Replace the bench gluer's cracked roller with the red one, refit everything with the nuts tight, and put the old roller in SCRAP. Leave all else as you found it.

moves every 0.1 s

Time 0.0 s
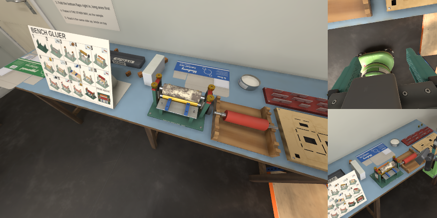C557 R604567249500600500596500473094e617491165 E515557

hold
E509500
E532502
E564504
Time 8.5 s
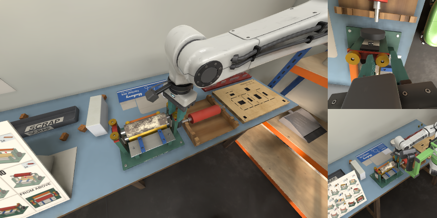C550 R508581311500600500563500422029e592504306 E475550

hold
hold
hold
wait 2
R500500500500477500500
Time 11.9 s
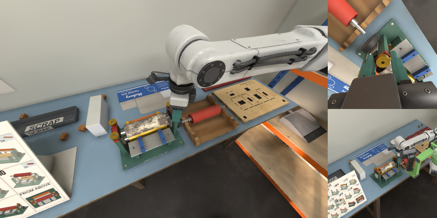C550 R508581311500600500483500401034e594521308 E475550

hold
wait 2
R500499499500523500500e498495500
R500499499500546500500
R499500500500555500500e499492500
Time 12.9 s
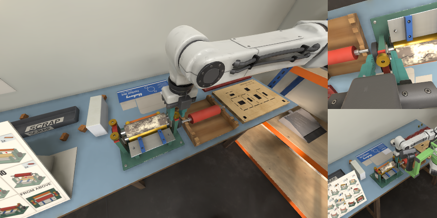C550 R508581311500600500403500476034e594518308 E475550

R500500500500556500500e500492499
R500499500500557500500
R500499500500557500500
R500499499500556500500e498494500
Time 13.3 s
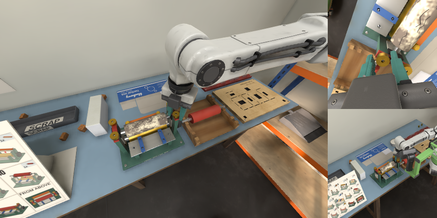C550 R508580311500600500417500555034e594515308 E475550

R500500499500556500500
R500500500500556500500e498494500
R500500500500557500500
R500499500500557500500e499492499
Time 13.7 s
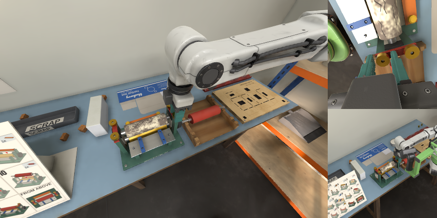C550 R508581311500600500485500599034e593514308 E475550

R500500500500556500500
R500500500500556500500
R500499500500557500500e499493499
R500499500500557500500
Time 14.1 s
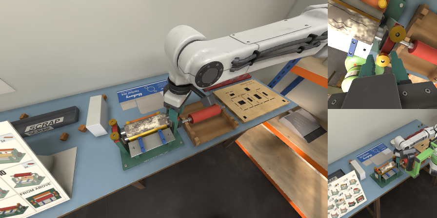C550 R508581311500600500563500578034e593510307 E475550

R500500500500556500500e499492499
R500500500500556501500
R500499500500557500500e499493499
R500500499500557500500
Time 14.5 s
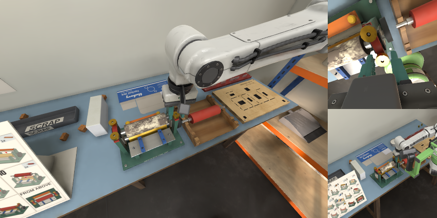C550 R508581311500600500600500506034e592507307 E475550

R500500499500556500500e497492499
R500500500500556500500
R500499500500553500466e498491498
R500500500500535500500
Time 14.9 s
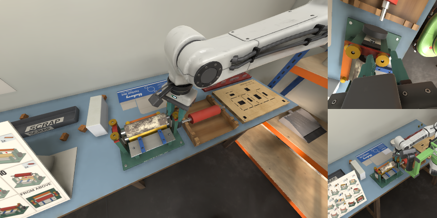C550 R508581311500600500573500432034e592504306 E475550

R500499500500511500500
R500499500500480500500
R500500499500456500500e503505501
R500499499500445500500
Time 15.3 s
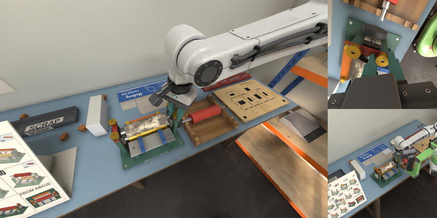C550 R508581311500600500585500448026e592505306 E475550

R500499499500443500500
R500499499500443500500e502507501
R500499500500443500500
R500499499500443500500e502507501
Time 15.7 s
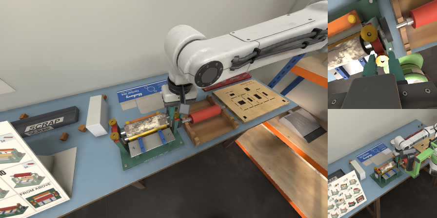C550 R508581311500600500596500528026e592508307 E475550

R500499499500443500500
R500499499500443500500e502504500
R500499499500444500500
R500499499500444500500
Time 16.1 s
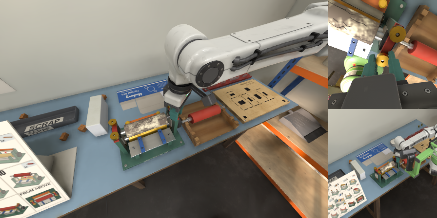C550 R508580311500600500544500590026e593511307 E475550

R500499499500443500500e500506501
R500499499500443500500
R500499499500443500500
R500499499500443500500e501504500
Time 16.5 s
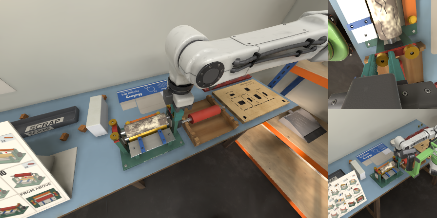C550 R508581311500600500463500593026e594514307 E475550

R500499499500443500500
R500499499500443500500
R500499499500443499500e500503501
R500499498500443499500
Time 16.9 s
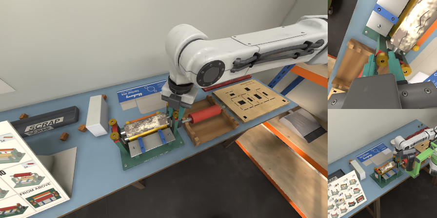C550 R508580311500600500406500535026e594516308 E475550

R500499498500443500500
R500499498499443500500e498506501
R500499498500443499500
R500499498500443499500e499502501
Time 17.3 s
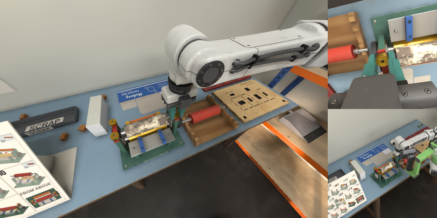C550 R508581311500600500411500454026e594519308 E475550

R500499499500443500510
R500499499500443500508e500502500
R500499499500447499500
R500499499500466499500
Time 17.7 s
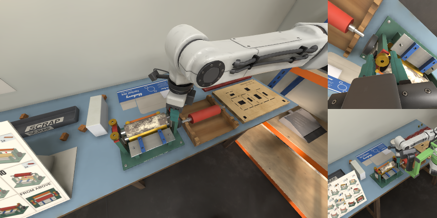C550 R507580311500600500473500404036e594520308 E475550

R500500500500487500500
hold
hold
hold
hold
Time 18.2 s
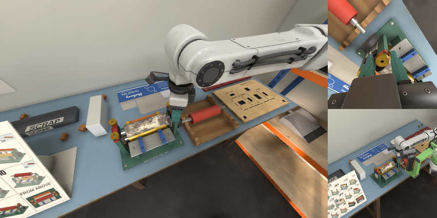C550 R507580311500600500484500401034e594521308 E475550

R500499500500523500500
R500499500500546500500e499496500
R500500500500556500500
R500500499500556500500e501492499
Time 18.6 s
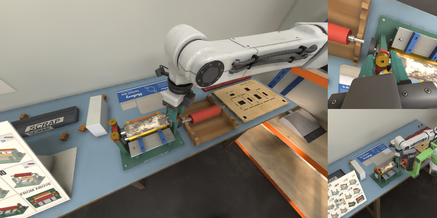C550 R507580311500600500428500430034e593520308 E475550

R500500500500556500500
R501499500500557500500
R500499500500557500500e500495500
R500500499500557500500
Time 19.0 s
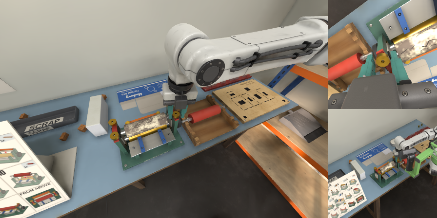C550 R508580311500600500400500506034e594517308 E475550

R500500500500556500500e501492499
R500500500500556500500
R500499500500557500500
R500500500500557500500e499495500
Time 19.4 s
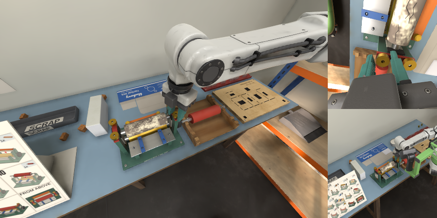C550 R508580311500600500437500578034e593515308 E475550

R500500500500556500500
R500499500500556500500e499492499
R500500499500556500500
R500499500500557500500
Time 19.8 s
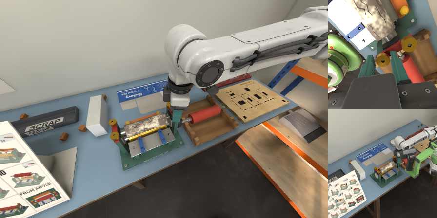C550 R507580311500600500515500599034e593512307 E475550

R500500500500557500500e499492499
R500500500500556500500
R500499500500556500500
R500499500500557500500e499493499
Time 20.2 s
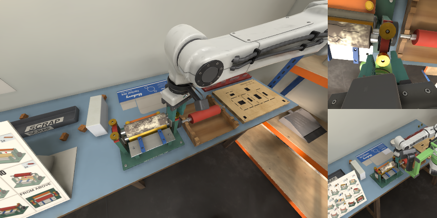C550 R507580311500600500583500556034e593510307 E475550

R500500500500557500500
R500500500500556500500e499492499
R500500500500556500500
R500499499500556500500e499491498
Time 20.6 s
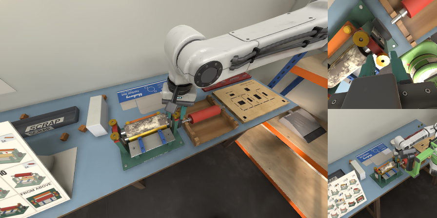C550 R507581311500600500597500477034e592507307 E475550

R501499499500557500500
R501499500500553500466
R500500500500534500500
R500500500500511500500
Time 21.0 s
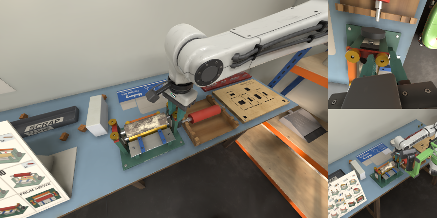C550 R508580311500600500566499425027e592504306 E475550

R500499500501481500500e500500500
R500499499500456500500
R500499499500444500500e502506501
R500499499500443500500
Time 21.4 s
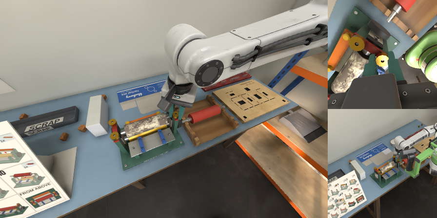C550 R508580311500600500597500477024e592505306 E475550

R500499499500443500500e501506501
R500499499500443500500
R500499499500443500500
R500499499500443500500e501506501
